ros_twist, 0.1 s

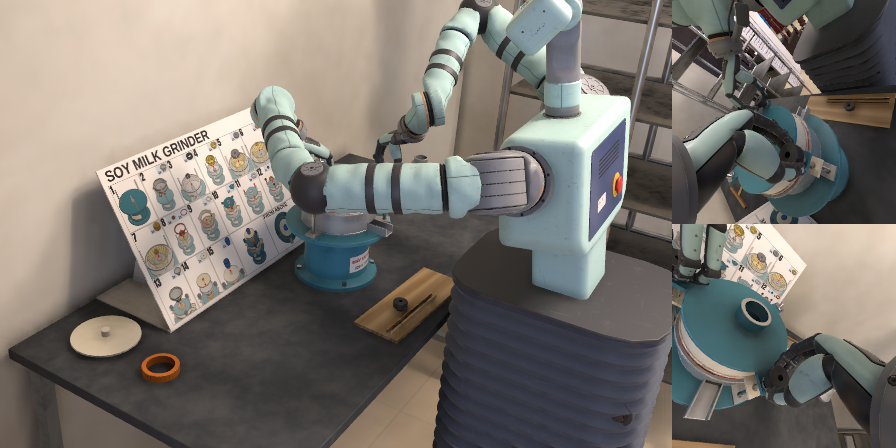R 429 -55 266, 1 0 -100, 92 -40 1, 27, tips 12 18 105, 20 57 105, 6 58 105. L 517 102 266, 0 -1 -100, 55 83 0, 26, tips 14 -17 105, 19 -55 105, 6 -57 106. Base. Camera -315 1410 978, 45 -76 -46, -85 -53 5

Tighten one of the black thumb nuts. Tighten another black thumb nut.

right_twist: {linear: {x: 0.004, y: 0.003, z: 0.001}, angular: {x: -0.02, y: 0.08, z: 1.68}}
right_gripper: {position: 0.030}
right_thumb: {thumb_x: 0.000, thumb_y: 0.000, thumb_z: 0.000}
right_index: {index_x: -0.001, index_y: 0.017, index_z: 0.001}
right_middle: {middle_x: 0.000, middle_y: 0.000, middle_z: 0.000}
left_twist: {linear: {x: -0.001, y: 0.005, z: -0.009}, angular: {x: 0.05, y: 0.01, z: 1.64}}
left_gripper: {position: 0.029}
left_thumb: {thumb_x: -0.003, thumb_y: 0.010, thumb_z: 0.000}
left_index: {index_x: -0.003, index_y: -0.015, index_z: 0.000}
left_middle: {middle_x: 0.005, middle_y: -0.014, middle_z: 0.001}
cmd_vel: {linear: {x: 0.000, y: 0.000}, angular: {z: 0.00}}
